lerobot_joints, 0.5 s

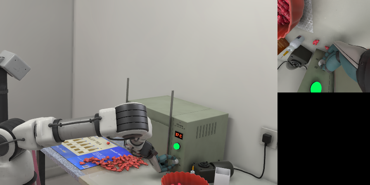R joints 34 73 62 113 31 -49 109, 968 16 67, 99 14 -3, -4 9 -100, 6, tips 12 32 124, 15 61 125, 7 45 63, -10 43 56. Camera 287 -1230 693, 36 91 -21, 93 -35 6
{"j1.pos": 34.1, "j2.pos": 72.6, "j3.pos": 61.6, "j4.pos": 112.8, "j5.pos": 31.5, "j6.pos": -48.5, "j7.pos": 109.1, "grip.pos": 7, "thumb_x.pos": 11.8, "thumb_y.pos": 31.7, "thumb_z.pos": 123.5, "index_x.pos": 15.4, "index_y.pos": 61.5, "index_z.pos": 125.1, "middle_x.pos": 6.6, "middle_y.pos": 44.9, "middle_z.pos": 62.6, "ring_x.pos": -10.1, "ring_y.pos": 42.9, "ring_z.pos": 55.5}

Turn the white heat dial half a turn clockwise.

{"j1.pos": 38.1, "j2.pos": 76.2, "j3.pos": 68.2, "j4.pos": 110.8, "j5.pos": 40.8, "j6.pos": -42.2, "j7.pos": 116.7, "grip.pos": 0, "thumb_x.pos": 28.5, "thumb_y.pos": 72.8, "thumb_z.pos": 101.5, "index_x.pos": 23.7, "index_y.pos": 25.4, "index_z.pos": 105.6, "middle_x.pos": 6.6, "middle_y.pos": 44.7, "middle_z.pos": 62.4, "ring_x.pos": -10.0, "ring_y.pos": 42.7, "ring_z.pos": 55.8}
